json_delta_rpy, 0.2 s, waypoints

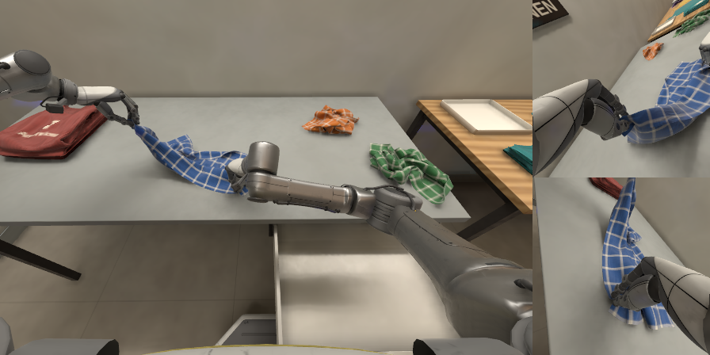R 561 96 823, 0 1 -100, 74 67 1, 0, tips 18 46 135, 28 57 136, 6 51 134, -12 51 132. L 707 445 991, 17 -17 -97, -70 68 -24, 0, tips 18 -44 133, 25 -60 135, 6 -59 135, -11 -55 131. Base. Head 0 49. Camera 134 3 1366, 66 0 -75, 0 -100 0

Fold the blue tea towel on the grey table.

{"right": {"position": {"x": 0.0, "y": -0.1, "z": 17.0}, "thumb": {"thumb_x": 2.4, "thumb_y": 20.2, "thumb_z": -7.8}, "index": {"index_x": -5.2, "index_y": -14.7, "index_z": -6.1}, "middle": {"middle_x": -0.1, "middle_y": -1.7, "middle_z": -0.9}, "ring": {"ring_x": 0.0, "ring_y": 0.6, "ring_z": -0.2}}, "left": {"position": {"x": -0.4, "y": 0.0, "z": 0.5}, "thumb": {"thumb_x": 0.9, "thumb_y": -12.6, "thumb_z": -4.9}, "index": {"index_x": -2.2, "index_y": 9.3, "index_z": -3.8}, "middle": {"middle_x": -0.1, "middle_y": 4.5, "middle_z": -2.0}, "ring": {"ring_x": 0.0, "ring_y": 0.1, "ring_z": 0.0}}, "head": {"pan": 0.1, "tilt": 0.0}}
